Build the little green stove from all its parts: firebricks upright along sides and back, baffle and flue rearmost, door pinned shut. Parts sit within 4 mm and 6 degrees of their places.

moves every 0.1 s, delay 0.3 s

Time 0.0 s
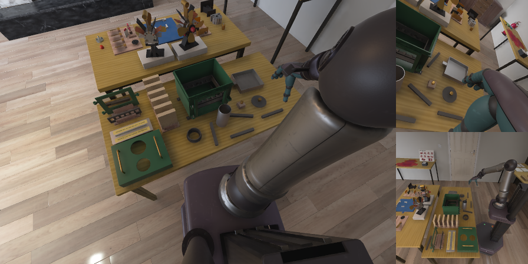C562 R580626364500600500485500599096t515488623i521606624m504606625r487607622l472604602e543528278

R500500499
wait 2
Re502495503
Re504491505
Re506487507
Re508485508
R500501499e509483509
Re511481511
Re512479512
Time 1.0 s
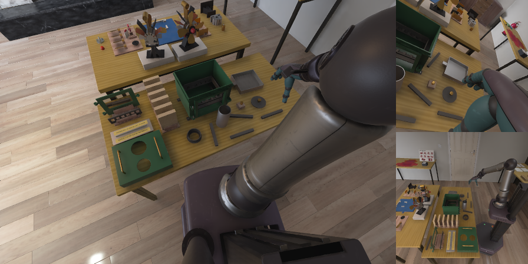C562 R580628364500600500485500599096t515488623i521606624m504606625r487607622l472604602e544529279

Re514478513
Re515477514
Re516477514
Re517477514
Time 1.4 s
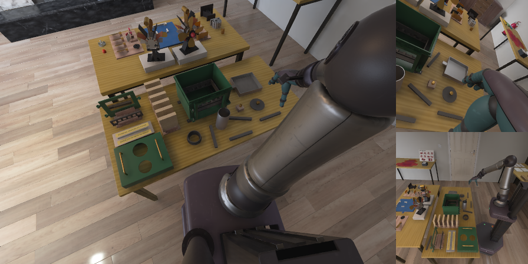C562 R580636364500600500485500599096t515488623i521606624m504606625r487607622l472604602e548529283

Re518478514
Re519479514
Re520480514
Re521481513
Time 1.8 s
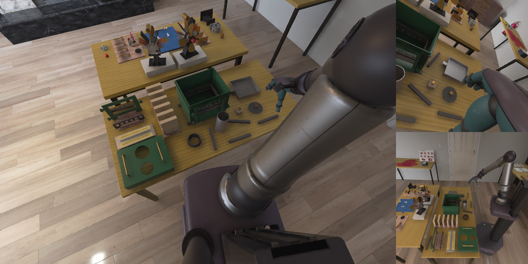C562 R580644364500600500485500599096t515488623i521606624m504606625r487607622l472604602e551531286

Re522482513
Re522483512
R500499499e521485510
Re519488508
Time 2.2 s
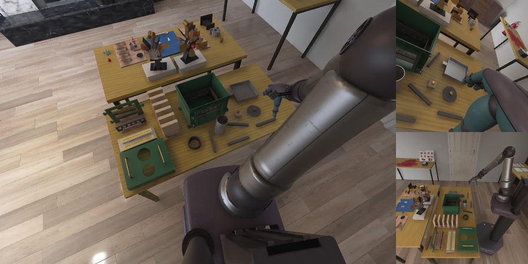C562 R580653364500600500485500599096t515488623i521606624m504606625r487607622l472604602e557534290

Re516490506
hold
Re509494503
hold
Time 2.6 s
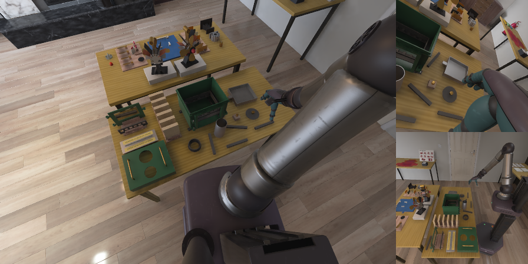C562 R580661364500600500485500599096t515488623i521606624m504606625r487607622l472604602e564537294

hold
hold
hold
hold
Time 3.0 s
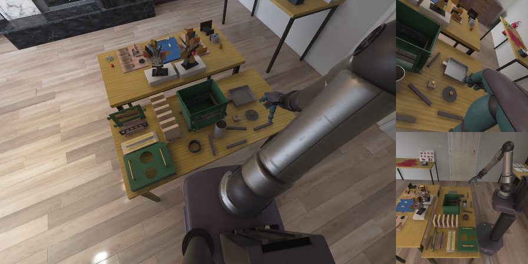C562 R580664364500600500485500599096t515488623i521606624m504606625r487607622l472604602e567539295

B502495500
B505485500
B508473500
B512463500
B515454500
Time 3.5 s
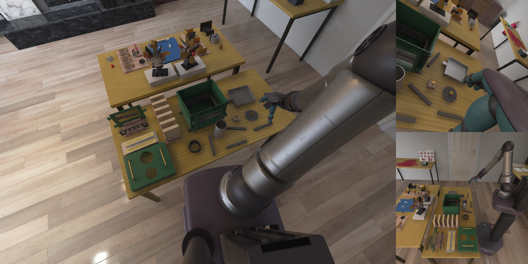C562 R581664364500600500485500599096t515488623i521606624m504606625r487607622l472604602e568539295

B517446500
B519440500
B520436500
B521434500
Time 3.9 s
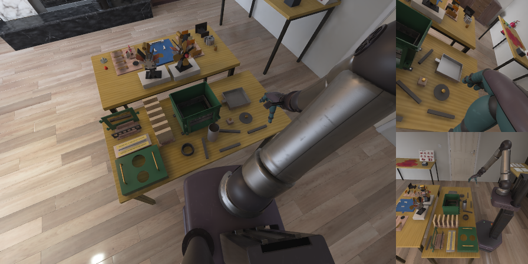C562 R581664364500600500485500599096t515488623i521606624m504606625r487607622l472604602e571539297

B521434500
R500499499 B521436500
B520439500
B518444500
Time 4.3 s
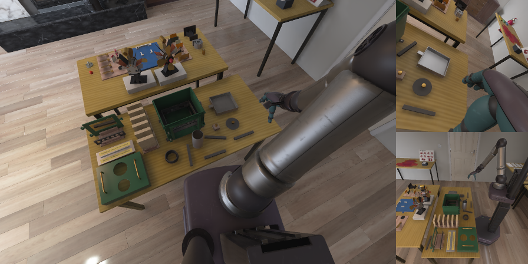C562 R580665364500600500485500599096t515488623i521606624m504606625r487607622l472604602e568539295

B515450500
B513459500
B510469500
B507480500
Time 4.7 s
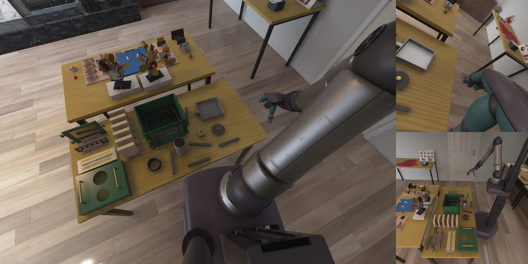C562 R580665364500600500485500599096t515488623i521606624m504606625r487607622l472604602e567539295

B503490500
hold
hold
hold
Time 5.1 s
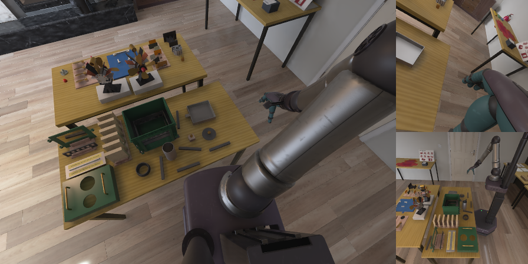C562 R580665364500600500485500599096t515488623i521606624m504606625r487607622l472604602e566539294

hold
hold
hold
hold
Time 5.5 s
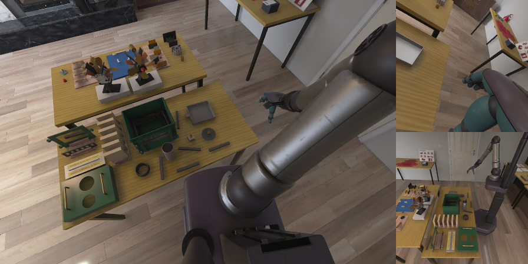C562 R580664364500600500485500599096t515488623i521606624m504606625r487607622l472604602e568539295

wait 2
Ri501500500m501500500r500484501l500495502
Ri502500500r500456492l502471507
Ri502500500m502500500r502438465l506442491
Rr503453448l507442463
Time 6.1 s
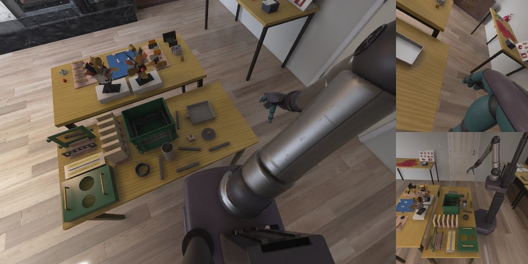C562 R580664364500600500485500599096t515488623i521606624m504606625r487606622l472604602e567539295

Rr502479458l505468455
Rl501493467
Rl500500490
Rt500503501i500496501m500496500r500501496l500501495
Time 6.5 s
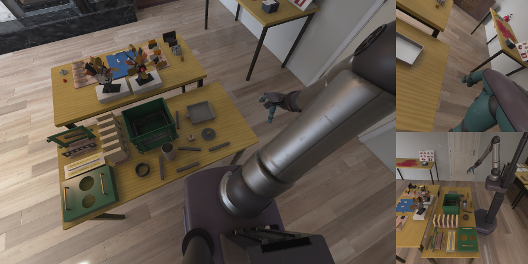C562 R580664364500600500485500599096t515488623i523606624m506606625r490540579l479539582e567539295

R495496502499500500500t500512501i500485501m500488500
R489491505496500499500m500488500
R478495511493499499500t500512500i501489500m500488500
R467504517489499498500t500511500i501489500m500488500
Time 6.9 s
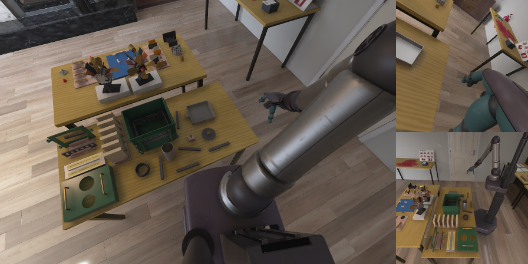C562 R580664364500600500485500599096t515488623i523604625m506605625r490539569l479538562e567539295

R457517521487499498500t500513500i500488500m500488500
R452526524487499498500t500513500i500489500m500488500
R450533524488499498500t500511500i500488500m500488500
R450537524490498498500t500510500i500488500m500488500
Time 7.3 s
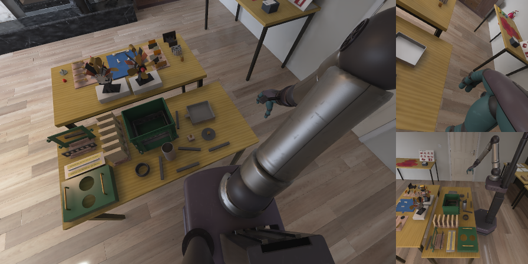C562 R575663367501600494484506599070t515504624i524587626m506589625r490540566l478539560e561538298

R451540523492498498500t500509500i500487500m500488500
R452542523494497499500t500510500i500494500m500488500
R453543521497497499500t500510500i500494500m500495500
R454544521499497500500t500506500i500498500m500498500
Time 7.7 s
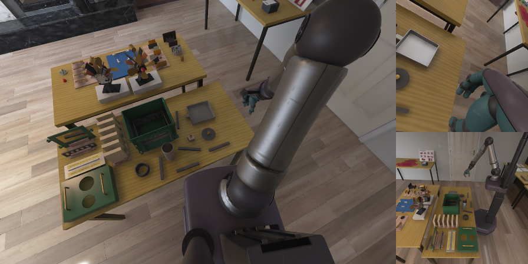C562 R559674375503598479483521596036t515520624i524569626m506572625r490540566l478539560e549544317

R454545520501497500500t501507498i499493498m500495498r500500499l501500499
R455545520503497501500t500501500i500499500m500497500l501500500
R456547519505497501500t500508498i499495499m500496499
R457547518507497501500t501519494i499491497m500492497r500500497l500500498
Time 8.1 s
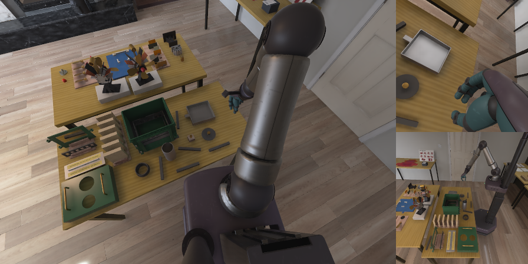C562 R546686380505597475481526595019t515529625i524563626m506564626r490540566l478539560e545551326

R458548517509496502500t500501500i500499500m500499500r500500501l500499500
R459548517510496503500t499493502i501505501m500503501r500500501e556570524
R461549517511496503500
R463549517512496504500l500500501
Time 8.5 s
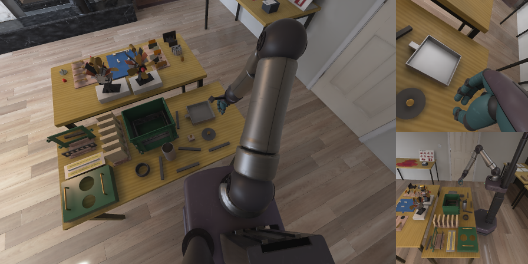C562 R532701387505597478477522595003t516539622i523556624m506558624r490540565l479540559e549564337

R466549515512496504500
R470549513511496504500
R477543509509496503500
R485536506506496502500e511555502
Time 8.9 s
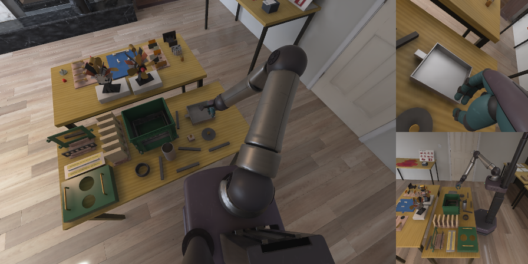C562 R519716392504599488472512595013t515533624i524561625m506561625r490540566l479539559e563586344

R492523502504497501500
R497513500
hold
hold
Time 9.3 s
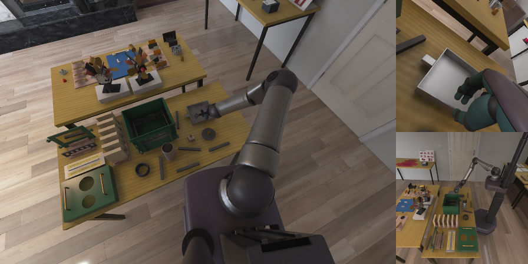C562 R511730396500600498468502595014t515532624i524561625m506561625r490540566l478539560e569607347

hold
hold
hold
hold
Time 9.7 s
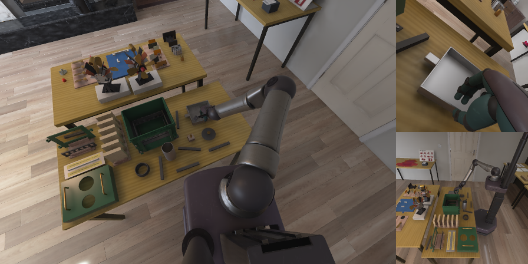C562 R510733396500600500466500594014t515532624i524561625m506561625r490540566l478539560e570612347

hold
R500498499
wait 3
R501506499
R501512499
R501516499
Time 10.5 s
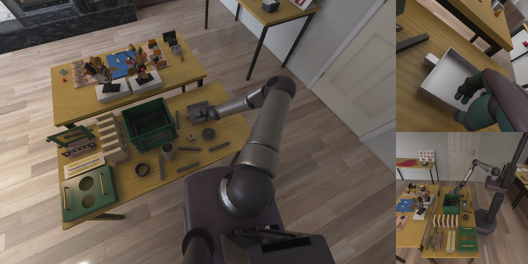C562 R510733396500600500466500594014t515532624i524561625m506561625r490540566l478539560e570612347

R501516499
R500511499
R500506499
hold
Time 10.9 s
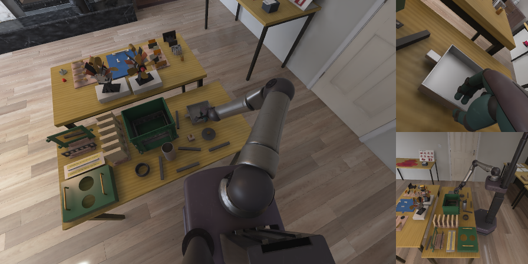C562 R510736396500600500466500594014t515532624i524561625m506561625r490540566l478539560e570614347

hold
hold
Rt500504500i500496500m500496500
hold
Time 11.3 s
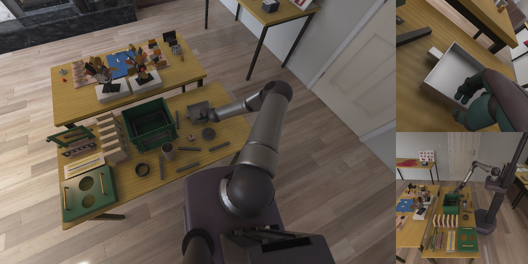C562 R510739396500600500466500594014t515532624i524561625m506561625r490540566l478539560e570617347

Rt500504500i500496500m500496500
Rt500504500i500495500m500496500
Rt500504500m500496500
Rt500504500i500495500m500496500
Rt500504500m500495500
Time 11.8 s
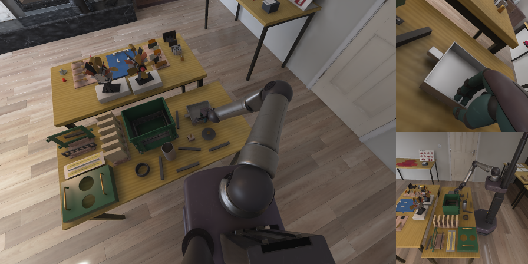C562 R510739396500600500466500594006t515536624i524557625m506557625r490540566l478539560e570617347

Rt501504499i499498499m500499499
Rt502512495i498495497m500496497r500500498l501501498
Rt502519492i497492496m499493495r500500497
R502499499i498491496m499492495l501500497
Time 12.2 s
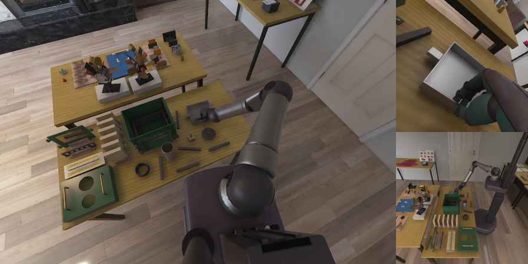C562 R510739396500600500466500594000t515538625i524553626m506553626r490540566l478539560e570617347

R507498498t502518493m499491496r500500497l501500497
R514498497r500500497
R520498496m500492496r500500497l500500498
R524499495r500500497l500500498
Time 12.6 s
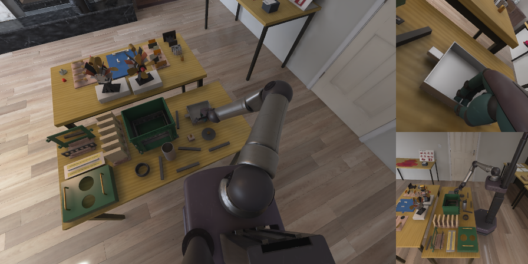C562 R510739396500600500466500594000t515540624i524553625m506553624r490540563l479539557e570617347

R526499494
R526499494m499491495r500501497l500501498
R524499494
R521499495
